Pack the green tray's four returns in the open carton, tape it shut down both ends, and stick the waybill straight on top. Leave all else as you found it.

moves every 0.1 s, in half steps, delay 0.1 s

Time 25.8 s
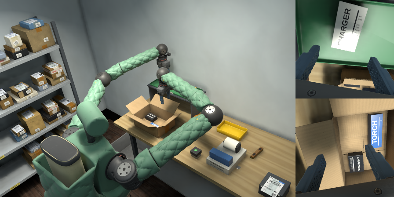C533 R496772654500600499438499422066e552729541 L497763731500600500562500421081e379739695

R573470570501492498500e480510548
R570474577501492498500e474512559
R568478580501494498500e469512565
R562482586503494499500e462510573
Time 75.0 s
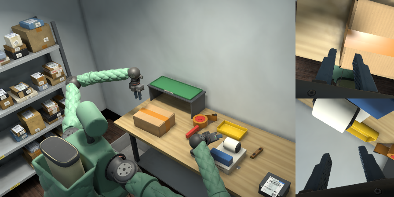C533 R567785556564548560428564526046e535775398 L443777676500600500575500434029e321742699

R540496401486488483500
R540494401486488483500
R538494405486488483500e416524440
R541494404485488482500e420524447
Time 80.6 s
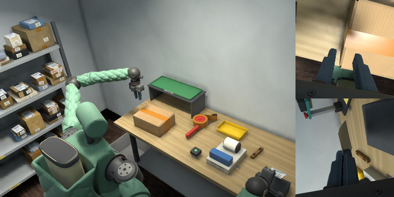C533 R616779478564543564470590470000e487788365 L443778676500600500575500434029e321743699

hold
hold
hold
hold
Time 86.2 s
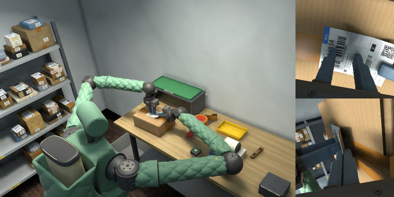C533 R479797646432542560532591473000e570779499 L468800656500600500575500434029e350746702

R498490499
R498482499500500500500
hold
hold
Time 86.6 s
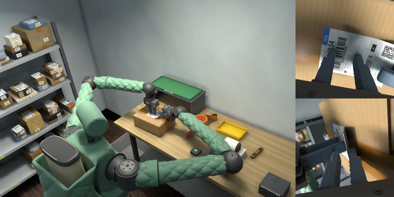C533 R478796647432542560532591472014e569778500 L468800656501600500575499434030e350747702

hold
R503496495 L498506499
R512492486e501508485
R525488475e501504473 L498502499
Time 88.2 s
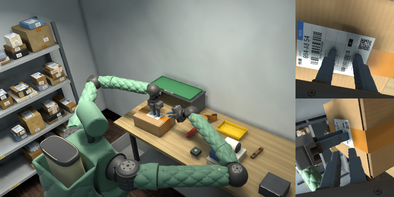C533 R495788632432542560532591472014e570779480 L475800649500600500575500434029e360745701

hold
hold
R507484492500500500540 L496476498e504490497
R517470482500500500540 L494446503500500500540
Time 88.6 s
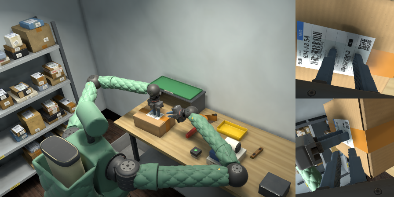C533 R495788632432542560532591472014e570779479 L475800649500600500575500434029e360745701

R521462478500500500540 L479428514500500500540
R520462477500500500540e499490481 L464428528500500500540
R520464479501500498540 L449432543500500500540
R522464480501500498540 L441434550500500500540
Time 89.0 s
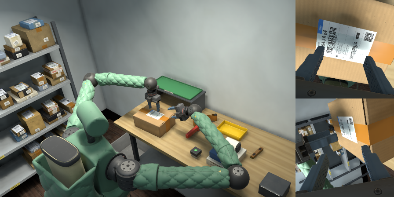C533 R500781627432542560531591472064e569777475 L470787653500600500575500434069e355740700

R520468479500500500535 L438438550500500500540
R520468481 L445440547500500500521e442494498
R514478487 L463462530e465494497
hold
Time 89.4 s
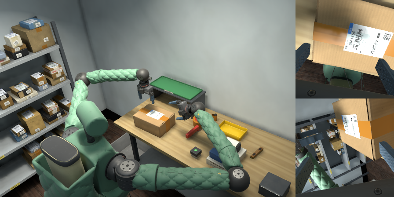C533 R505774623432542560532591472110e569775469 L459774663500600500575500434110e340737700

hold
L500498500
R496496500
hold
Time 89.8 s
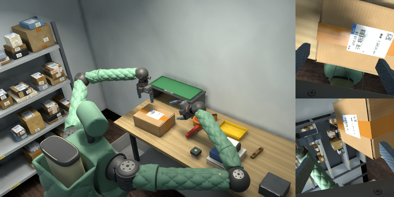C533 R506774623432542560532591472110e568775469 L458774664500600500575500434110e338737699

R494496499 L494498499
R494496499
L496498500
hold
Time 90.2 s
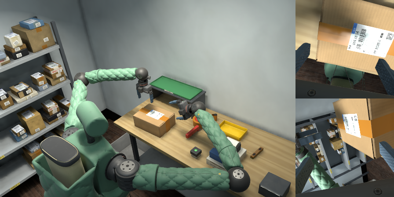C533 R505774623432542560532591473110e568775469 L458774664500600500575500434110e338737699

hold
hold
hold
hold
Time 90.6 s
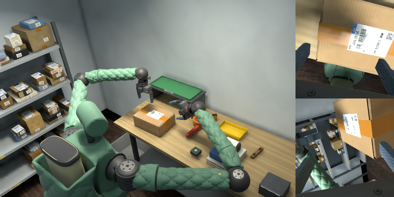C533 R505774623432542560532591473110e568775469 L458774664500600500575500434110e338737699

hold
hold
hold
hold
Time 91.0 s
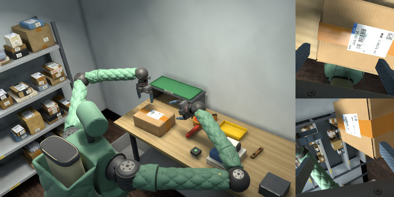C533 R505774623432542560532591473110e568775469 L458774664500600500575500434110e338737699

done
